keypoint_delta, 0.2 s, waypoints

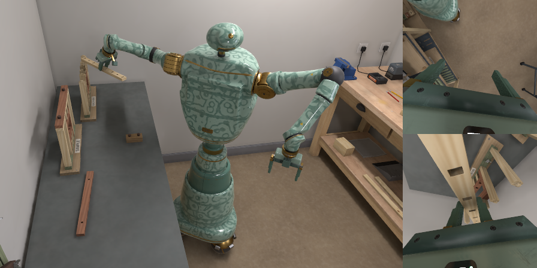R -503 872 1757, -37 88 31, -63 1 -78, 31. L 439 1014 1093, 0 100 0, 93 0 -36, 110. Base. Camera 2021, 4 60 80, 100 -7 0

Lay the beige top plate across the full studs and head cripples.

R383494545564499513549498571 L500500500500500501500500499 B500500500
